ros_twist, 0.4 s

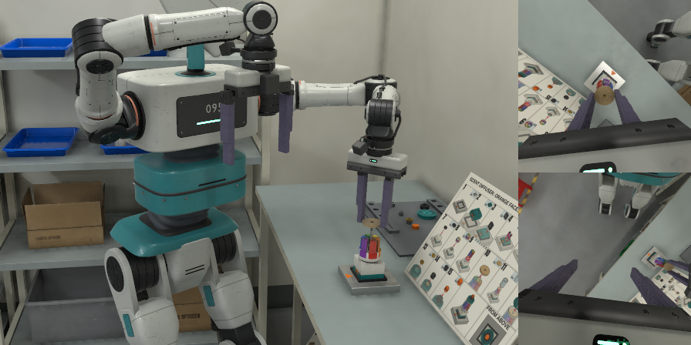R 431 -93 1166, 0 0 -100, 0 100 0, 128. L 458 240 948, 0 0 -100, -94 -34 0, 46. Base. Camera 1350 -830 1514, -74 60 -31, 62 78 1

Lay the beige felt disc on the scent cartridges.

right_twist: {linear: {x: 0.000, y: 0.000, z: 0.000}, angular: {x: 0.00, y: 0.00, z: 0.00}}
right_gripper: {position: 0.128}
left_twist: {linear: {x: -0.002, y: 0.001, z: -0.016}, angular: {x: 0.00, y: 0.00, z: 0.00}}
left_gripper: {position: 0.036}
cmd_vel: {linear: {x: 0.000, y: 0.000}, angular: {z: 0.000}}
